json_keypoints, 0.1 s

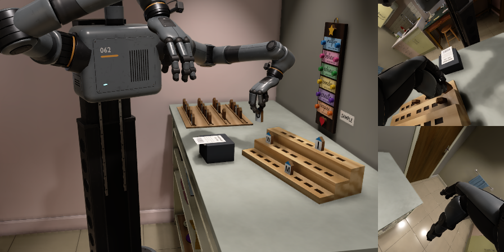R 505 -20 1240, 0 0 -100, 100 0 0, 96, tips 17 -13 122, 29 106 123, 6 107 125, -18 107 121. L 222 513 998, -1 1 -100, -1 100 1, 7, tips 17 -35 123, 25 -58 125, 6 -58 124, -13 -42 57. Base. Camera 1330 -487 1400, -81 50 -30, 52 85 -1
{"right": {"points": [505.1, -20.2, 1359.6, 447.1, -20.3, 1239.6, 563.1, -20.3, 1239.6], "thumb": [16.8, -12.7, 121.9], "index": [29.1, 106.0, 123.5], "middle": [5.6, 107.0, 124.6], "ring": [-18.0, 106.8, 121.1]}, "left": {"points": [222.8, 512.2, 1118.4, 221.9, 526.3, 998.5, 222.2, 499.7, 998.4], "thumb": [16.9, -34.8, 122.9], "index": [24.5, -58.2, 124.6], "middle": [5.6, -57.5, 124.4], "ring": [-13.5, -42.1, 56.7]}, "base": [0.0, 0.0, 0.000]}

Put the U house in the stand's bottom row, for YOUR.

{"right": {"points": [505.2, -20.4, 1359.6, 447.2, -20.5, 1239.6, 563.2, -20.5, 1239.6]}, "left": {"points": [273.1, 479.3, 1099.1, 273.8, 490.9, 979.3, 272.4, 470.9, 979.0], "thumb": [19.9, -58.1, 113.5], "index": [23.5, -45.1, 119.5], "middle": [5.6, -46.5, 119.1], "ring": [-13.4, -42.1, 56.6]}}
